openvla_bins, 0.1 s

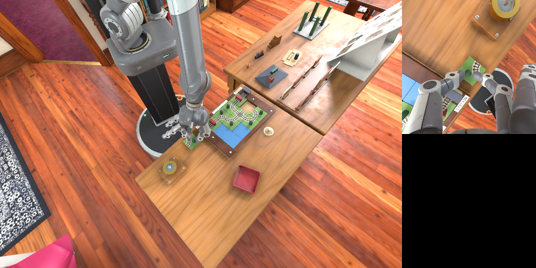R -34 13 793, -6 66 75, -98 -18 9, 17, tips 0 -22 176, 30 119 162, 0 19 178, -30 124 157. Base. Camera 753, -9 -45 -89

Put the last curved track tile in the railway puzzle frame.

128 129 129 128 128 128 0 128 129 128 128 128 128 128 127 128 128 128 128 128 128 128
